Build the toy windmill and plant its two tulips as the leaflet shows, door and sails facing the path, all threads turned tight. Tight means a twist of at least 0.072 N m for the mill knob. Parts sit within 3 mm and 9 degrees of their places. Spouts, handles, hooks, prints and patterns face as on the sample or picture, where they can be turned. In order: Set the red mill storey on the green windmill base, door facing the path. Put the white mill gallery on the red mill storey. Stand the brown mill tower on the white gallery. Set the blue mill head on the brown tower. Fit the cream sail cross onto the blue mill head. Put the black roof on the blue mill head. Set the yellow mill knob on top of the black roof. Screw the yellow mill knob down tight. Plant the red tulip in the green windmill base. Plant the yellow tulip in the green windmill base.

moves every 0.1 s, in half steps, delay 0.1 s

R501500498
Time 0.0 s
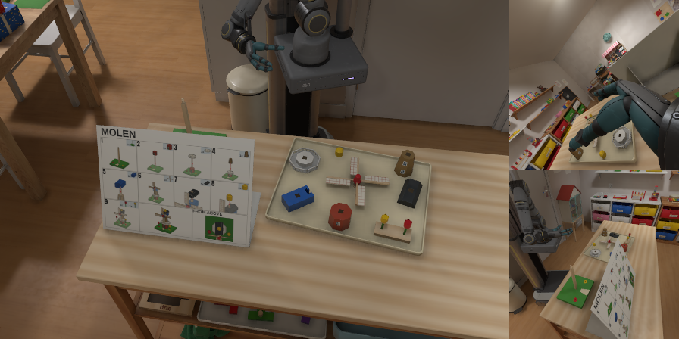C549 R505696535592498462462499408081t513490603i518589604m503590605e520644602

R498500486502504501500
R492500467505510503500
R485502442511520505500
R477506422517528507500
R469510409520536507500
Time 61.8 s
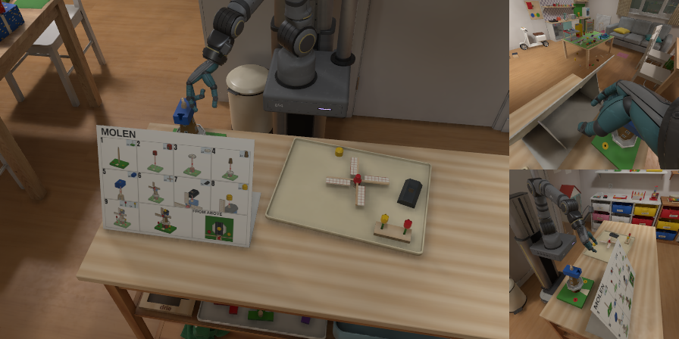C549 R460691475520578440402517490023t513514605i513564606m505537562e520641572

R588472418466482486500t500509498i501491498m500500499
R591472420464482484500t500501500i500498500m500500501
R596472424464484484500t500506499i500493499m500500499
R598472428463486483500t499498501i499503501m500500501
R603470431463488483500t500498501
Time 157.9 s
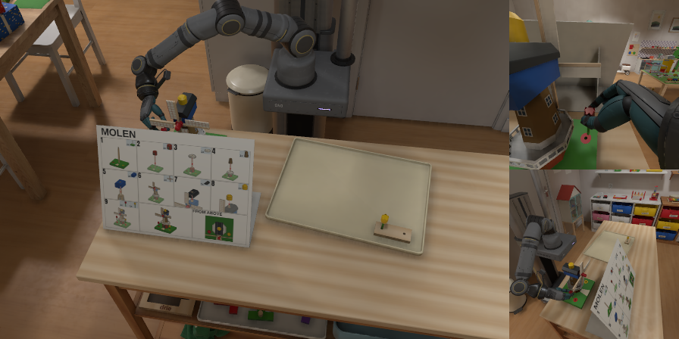C549 R418738501558569457452486413007t514525604i514552605m506538553e471674555

R504512491502498501500
hold
hold
hold
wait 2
R503500500
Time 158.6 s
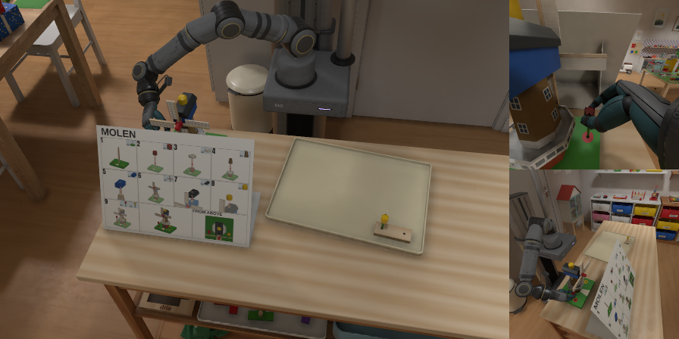C549 R419741500558570458453486413007t514525604i514552605m506538553e470676554

hold
hold
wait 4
R500502500
R500506497
R500508497
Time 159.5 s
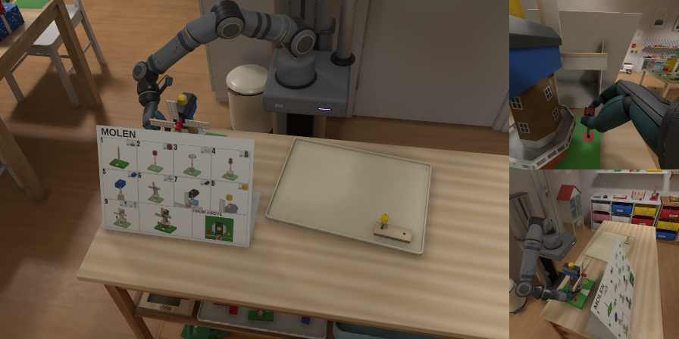C549 R419741500558570458453486413007t514525604i514552605m506538553e470676554

R500508497
hold
R500504500
hold
R500504500
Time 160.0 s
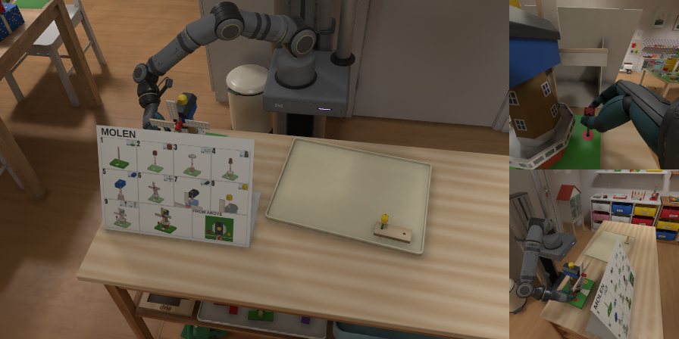C549 R419743500558570458453486413007t514525604i514552605m506538553e470677554

R501504498
R501504498
R501504498
R500506500
hold
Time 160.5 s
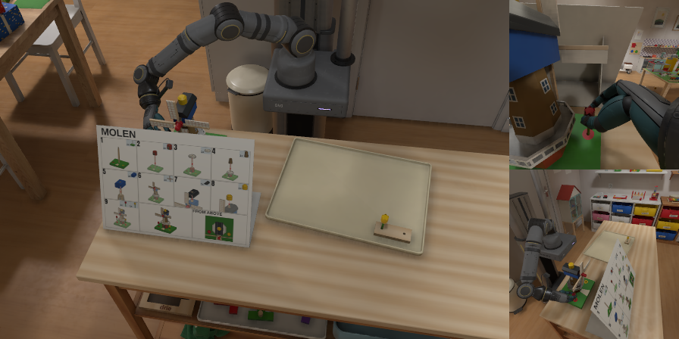C549 R419744500558570458453486413007t514525604i514552605m506538553e469678554

hold
hold
R503504500
R504506498500500503500
R506506499
R504506498499500504500t500507498i501493498
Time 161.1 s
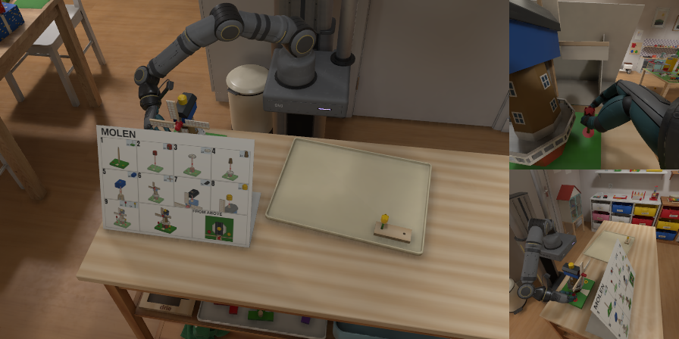C549 R420745500557571458453486413007t514525604i514552605m506538553e469678554

R503504500500500503500t500502499i500498499
Rt500499500i500501500
Rt500499500i500501500
Rt500498500i500502500
Rt500498500i500502500
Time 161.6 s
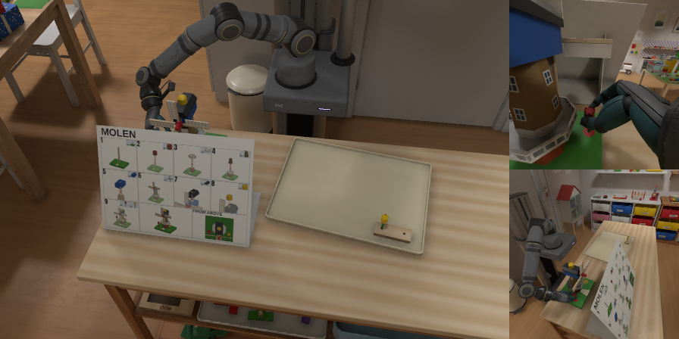C549 R420746500556571458454486413010t514523604i514554605m506538553e470677554

Rt500495500i500506500m500500501
Rt500494500i500508500m500499505
Rm500498506
Rt499497500i499503500m500499506
Ri499501500m500500505
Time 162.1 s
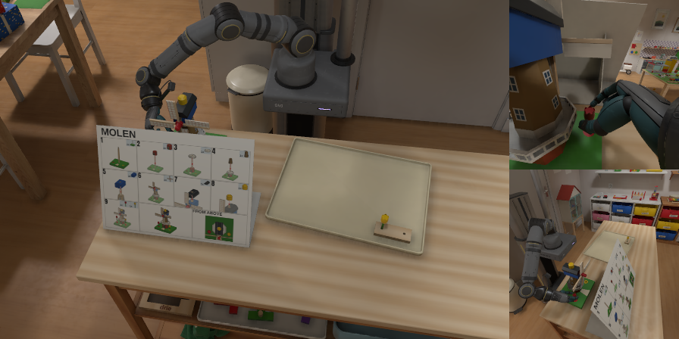C549 R420746500556571458454486413019t513517604i513562605m506536558e470677554

hold
hold
hold
hold
R492482504
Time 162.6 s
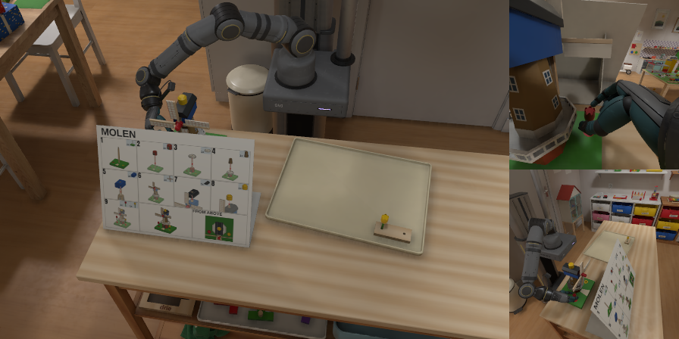C549 R420746500556571458453486413021t513516604i513562605m506536562e470677554

R479464509498502503500
R464440513495504507500
R453424511492508511500
R452406505489510512500
R461392497486512512500
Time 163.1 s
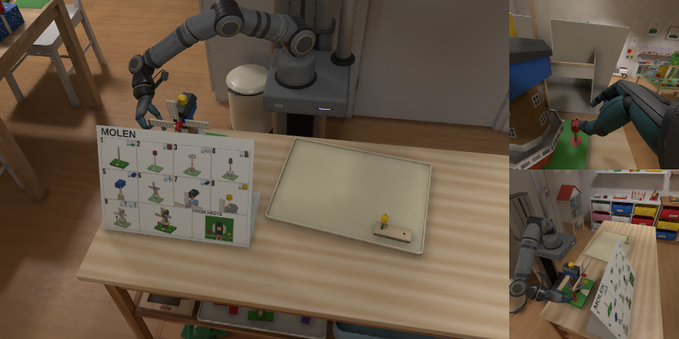C549 R413734502551573454451480415021t513516604i513562605m506536562e470675556

R481384479484514508500
R499384463484514506500
R521392443485512504500
R537402431487510501500
R548414419488508499500
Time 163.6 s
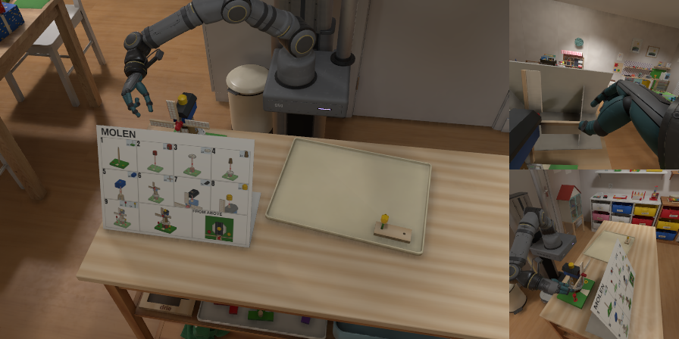C549 R411709494542569441445468423021t513516604i513562605m506536562e476666558

R557426413491506496500
R562436409493506495500
R567444405495506497500
R570454402496504495500
R572462402498504496500
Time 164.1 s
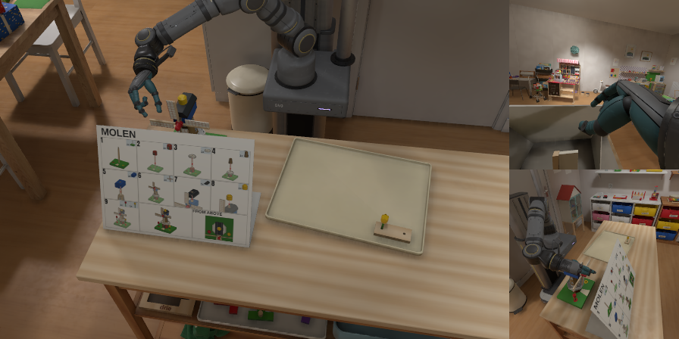C549 R426692471541564435440465428021t513516604i513562605m506536562e489656554

R575468401501504496500
R580474402502506497500
R584482403504506498500e543492474
R586490404506508499500e542494471
R587498405507508500500
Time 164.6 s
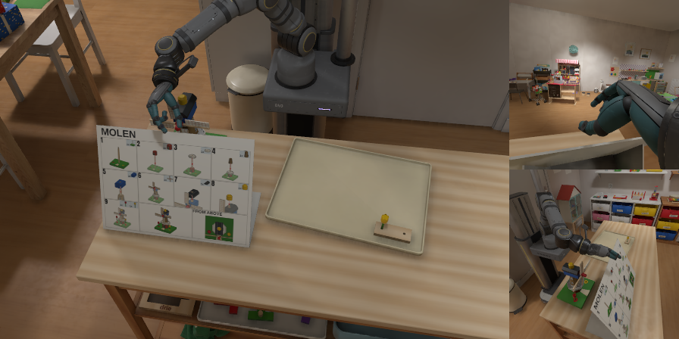C549 R444687449540564435436468430021t513516604i513562605m506536562e498653549

R589506409508512503500
R595514415511514505500
R600522421513516509500
R605532432515518513500
R608540444514522518500
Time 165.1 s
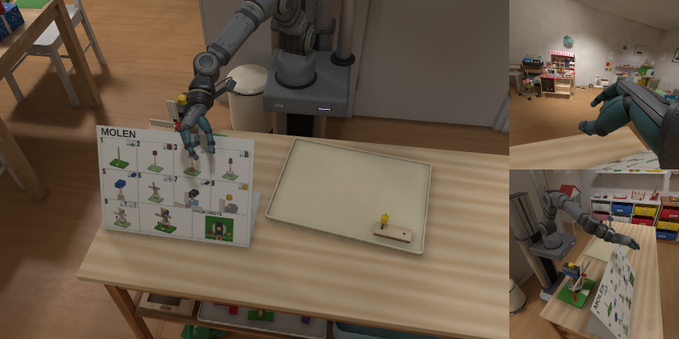C549 R463690431531571437431471434021t513516604i513562605m506536562e506653544

R614544461510522520500
R616544472508522520500
R619546484504522518500
R623542492501520516500
R626536499496516512500
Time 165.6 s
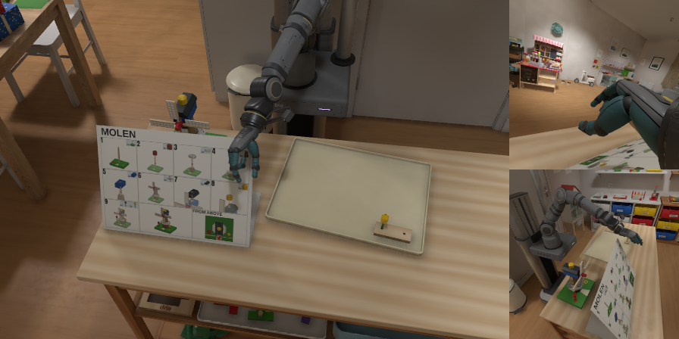C549 R488701423509579439424466444021t513516604i513562605m506536562e530655538

R624534502494514508500
R623538504492512504500
R624542505492510501500
R621544505492506497500
R619546506492504494500
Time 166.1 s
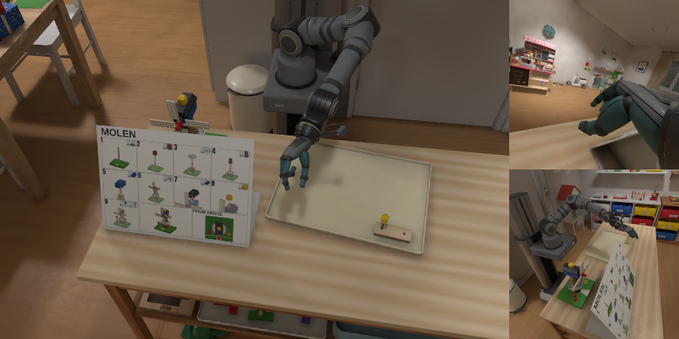C549 R520711424499575434421459454021t513516604i513562605m506536562e569680540

R615552508494502491500
R615556508495502487500
R610558507496500485500
R607560508497500483500
R606562509498498482500
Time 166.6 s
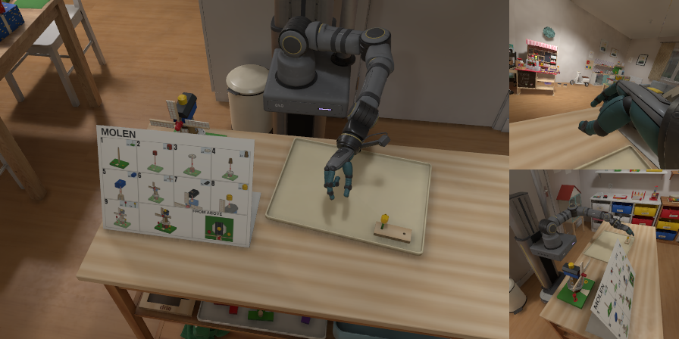C549 R544722425505572431417464456021t513516604i513562605m506536562e579696546

R606564509498498479500
R599562509499498477500
R590560508501498478500
R571550507501498481500
R553538505503498485500
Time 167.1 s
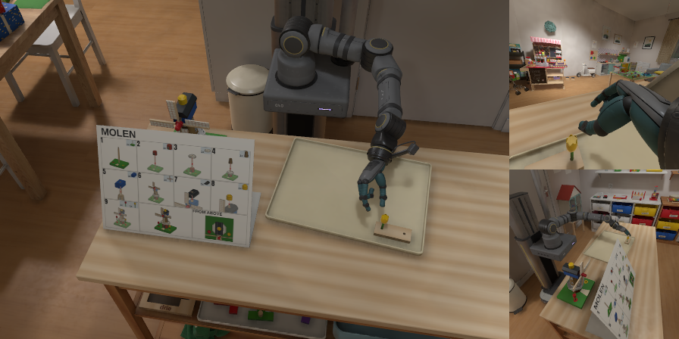C549 R569738427518570431413479456021t513516604i513562605m506536562e583710551

R529520504
R512508501
hold
hold
hold
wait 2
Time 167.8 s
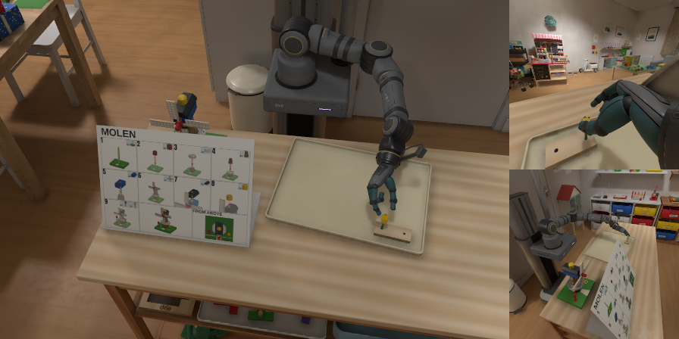C549 R573740427521570432412482455021t513516604i513562605m506536562e583711551

R496498499
hold
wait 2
R500516497498500499500
R500534493t500503500i500497500
R501542491t500505500i500495500e493534490
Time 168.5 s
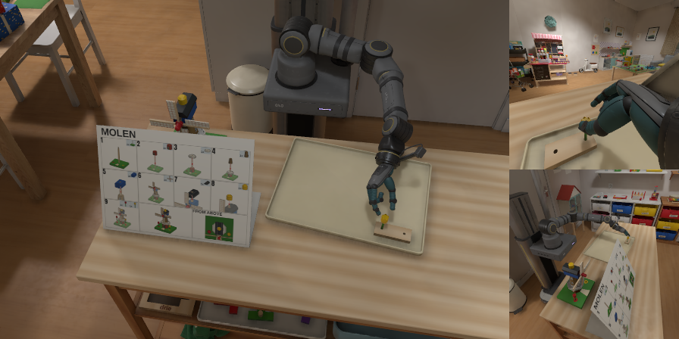C549 R573741427521570432412482455021t513516604i513562605m506536562e583711551

R500536493t500505500i500495500e493528493
R499520494t500504500i500495500e495518494
Rt500504500i500495500
R498502499t500504500i500495500
Rt500504500i501495500
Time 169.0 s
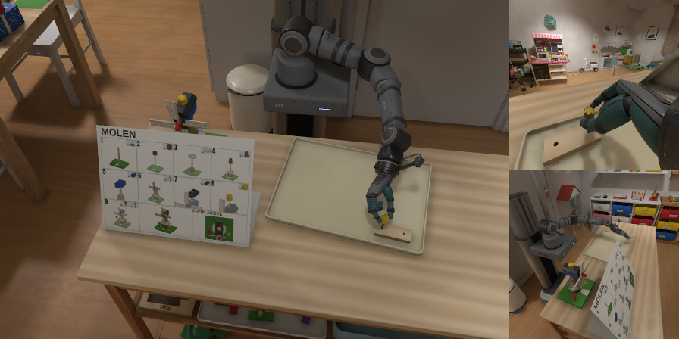C549 R573748426521569431412483455011t513522604i513555605m506536562e581716549

Rt500501500i500498500
Rt500503499i501496499
Rt500507498i501492497m500500498
R498490499t501510497i502489496m500500497
R498474499
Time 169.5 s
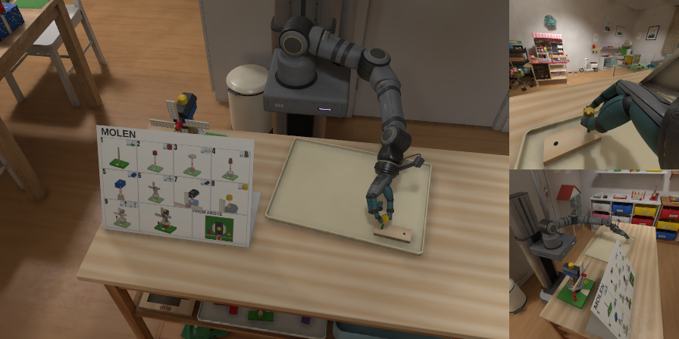C549 R573748426521569431412483455008t513524604i513552605m506536561e581716549

R492456504500502500500t501511497m500500497
R481446513500508500500
R462446522500518500500m500500497
R444452531501530498500
R428460539501538498500
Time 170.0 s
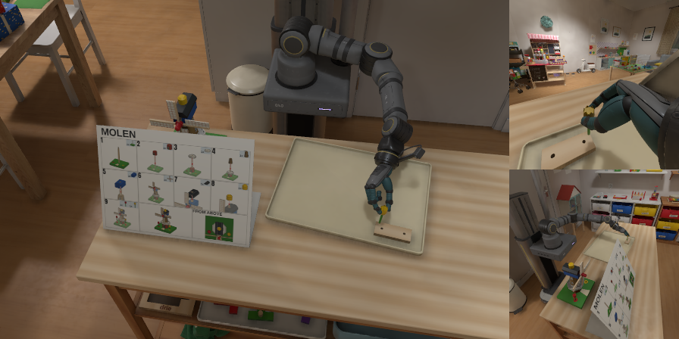C549 R569738428517569430409482461007t513524604i514552605m506537556e583711552

R419466545500542500500m500500498
R412470548500544500500e503512510
R408476550500544500500e501516506
R402480551500544500500i501491497m500501498
R401482552500544500500
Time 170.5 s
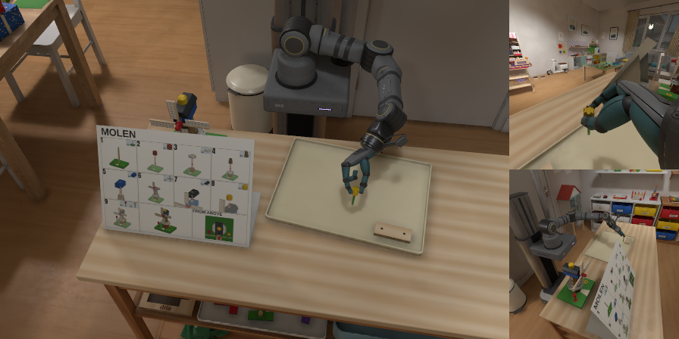C549 R552731438496569428402483489007t513524604i514552605m506537554e584713554

R398484553500544500500
R397486555501546498500
R396490556501546498500
R396492556500544500500e491510481
R397494555500544500500e489510477
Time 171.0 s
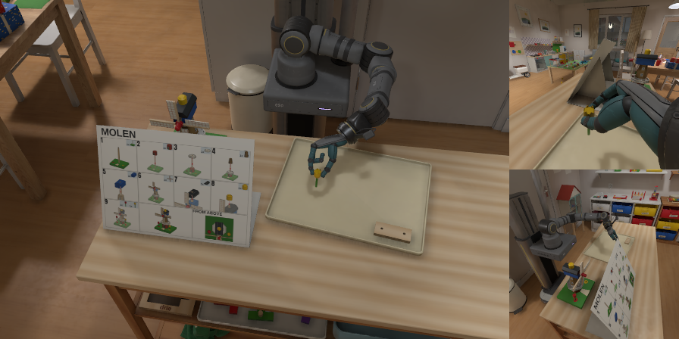C549 R528728451472570434404484524008t513524604i513552605m506538553e583713553

R396496553500544500500e485510470
R396498553500544500500e483506466
R397500555500544500500e481504464
R398502553500544500500e476504458
R402504551501544498500e471508455
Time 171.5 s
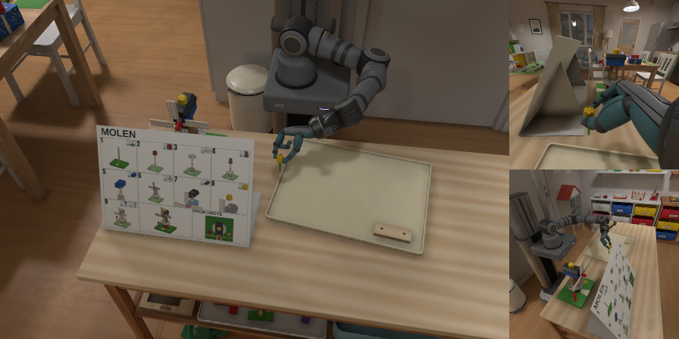C549 R504727464451570447418485555008t513524604i513552605m506538553e580715547

R404506549501544498500
R405508548498544499500
R408510547498544499500
R411514545500544500500
R415516543500544500500
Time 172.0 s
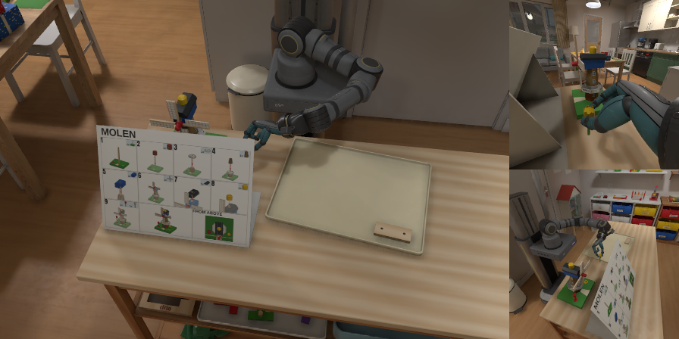C549 R482729476437570467442486580008t513524604i513552605m506538553e572716535

R418518540500544500500
R422520538500542500500
R427524537500542500500
R434528531498542499500
R441530527498540499500e426508459
